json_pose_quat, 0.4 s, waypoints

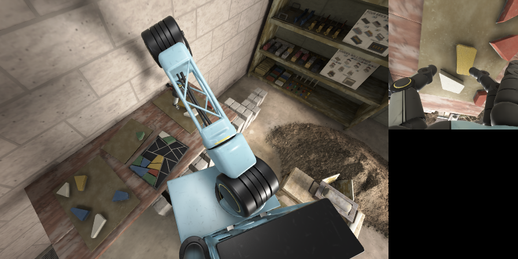R 796 21 102, 1 -3 -100, 68 -73 3, 76, tips 0 -51 176, 30 123 159, 0 49 178, -30 122 160. Base. Camera 5 181 1024, 49 -16 -85, -32 -95 0
{"arm": {"position": [0.796, 0.021, 0.102], "rotation": [0.016, 0.930, 0.366, 0.001], "gripper": 0.076, "thumb": [0.000, -0.051, 0.176], "index": [0.030, 0.123, 0.159], "middle": [0.000, 0.049, 0.178], "ring": [-0.030, 0.122, 0.160]}, "base": [0.000, 0.000, 0.000]}

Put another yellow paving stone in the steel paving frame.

{"arm": {"position": [0.823, -0.007, 0.089], "rotation": [0.010, 0.926, 0.377, 0.003], "gripper": 0.077, "index": [0.030, 0.125, 0.157], "ring": [-0.030, 0.126, 0.156]}}
